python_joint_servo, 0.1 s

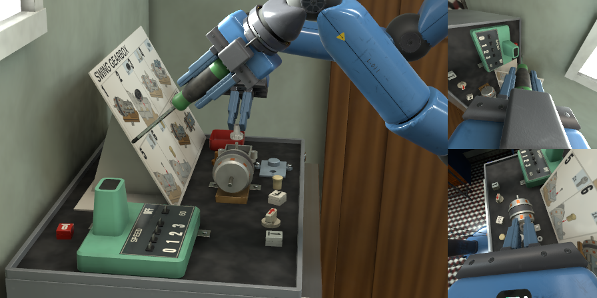R joints -1 37 59 47 -93 96, 652 -42 131, 1 73 -68, 100 -1 0, 12. L joints 17 26 112 19 -93 73, 654 319 299, 73 -12 -67, 67 -11 74, 30. Torso joints 845. Base. Camera 428 1333 596, 17 -92 -35, -98 -18 2
right.servo_j([-0.018, 0.653, 1.035, 0.822, -1.630, 1.672])
right.gripper.move(0.012)
left.servo_j([0.305, 0.449, 1.962, 0.338, -1.631, 1.266])
left.gripper.move(0.030)
torso.move(0.845)
base.move(0.000, 0.000, 0.000)

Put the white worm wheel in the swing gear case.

right.servo_j([-0.017, 0.651, 1.028, 0.822, -1.624, 1.665])
right.gripper.move(0.000)
left.servo_j([0.305, 0.449, 1.963, 0.338, -1.631, 1.267])
left.gripper.move(0.000)
